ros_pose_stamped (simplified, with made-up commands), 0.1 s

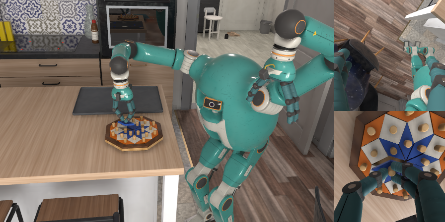R 527 -117 76, -4 5 -100, -62 78 6, 3, tips 0 -10 146, 12 10 147, -12 10 147. L 336 425 321, 0 0 -100, 0 -100 0, 126, tips 0 75 145, 12 -74 147, -12 -74 147. Base. Camera 1018 845 702, -52 -70 -48, -81 58 3
right_pose: {position: {x: 0.5274, y: -0.1169, z: 0.0762}, orientation: {x: 0.331, y: -0.943, z: -0.030, w: 0.010}}
right_gripper: {position: 0.0029}
right_thumb: {thumb_x: 0.0000, thumb_y: -0.0099, thumb_z: 0.1461}
right_index: {index_x: 0.0115, index_y: 0.0104, index_z: 0.1468}
right_middle: {middle_x: -0.0115, middle_y: 0.0099, middle_z: 0.1473}
left_pose: {position: {x: 0.3358, y: 0.4250, z: 0.3211}, orientation: {x: 1.000, y: 0.000, z: 0.000, w: 0.000}}
left_gripper: {position: 0.1261}
left_thumb: {thumb_x: 0.0000, thumb_y: 0.0751, thumb_z: 0.1454}
left_index: {index_x: 0.0115, index_y: -0.0740, index_z: 0.1465}
left_middle: {middle_x: -0.0115, middle_y: -0.0741, middle_z: 0.1465}
base: {forward: 0.0000, left: 0.0000, turn_left: 0.000}

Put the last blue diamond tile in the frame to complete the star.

right_pose: {position: {x: 0.5274, y: -0.1170, z: 0.0722}, orientation: {x: 0.331, y: -0.943, z: -0.026, w: 0.008}}
right_gripper: {position: 0.0000}
right_thumb: {thumb_x: 0.0000, thumb_y: -0.0063, thumb_z: 0.1449}
right_index: {index_x: 0.0115, index_y: 0.0081, index_z: 0.1459}
right_middle: {middle_x: -0.0115, middle_y: 0.0074, middle_z: 0.1464}
left_pose: {position: {x: 0.3359, y: 0.4250, z: 0.3211}, orientation: {x: 1.000, y: 0.000, z: 0.000, w: 0.000}}
base: {forward: 0.0000, left: 0.0003, turn_left: 0.000}
